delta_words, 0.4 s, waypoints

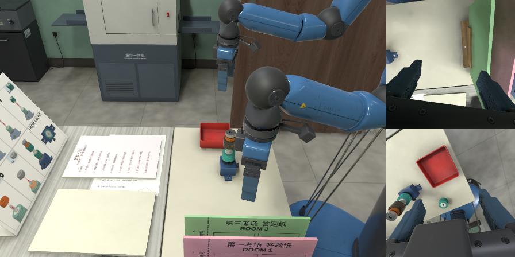R 111 517 966, 0 100 0, 30 0 95, 94. L 132 509 505, 0 100 0, -31 0 -95, 94. Base. Camera 746, 0 60 80, 100 0 0

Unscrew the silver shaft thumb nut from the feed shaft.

R right 51 down 56 away 14 tipaway 0 L left 9 down 24 away 132 cw 4 close 40 B500500500
